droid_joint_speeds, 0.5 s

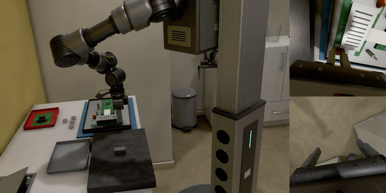R joints 11 10 27 86 20 -101 0, 425 -503 25, 0 0 -100, 74 68 0, 110. L joints 60 46 -106 118 -64 -35 31, 327 292 46, 0 0 -100, 82 -58 0, 14. Torso joints 831. Base. Camera -702 972 645, 72 -59 -37, -65 -76 -6

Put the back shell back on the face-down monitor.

[0.00, 0.00, 0.00, 0.00, 0.00, 0.00, 0.00, 0.00, 0.02, 0.01, 0.00, 0.04, -0.03, 0.01, 0.04, 0.71, 0.000, 0.000, 0.000, 0.000]
